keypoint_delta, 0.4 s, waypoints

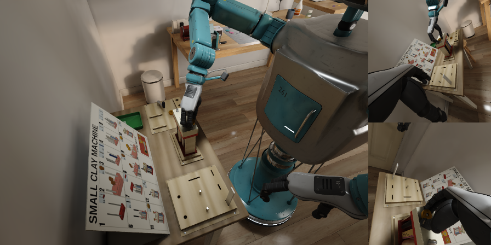R 12 471 456, 0 100 0, -48 1 -88, 20, tips 15 30 124, 24 65 125, 7 65 125. L 222 414 144, -1 100 0, 90 0 -44, 84, tips 15 3 124, 21 -96 125, 4 -96 125. Base. Camera 667, -2 72 69, 100 3 0

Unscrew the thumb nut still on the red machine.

R500500499478500488522500508t501512497i499495499m500494498 L500500500504500498496500502t500500500i500500500m500500500 B499500500
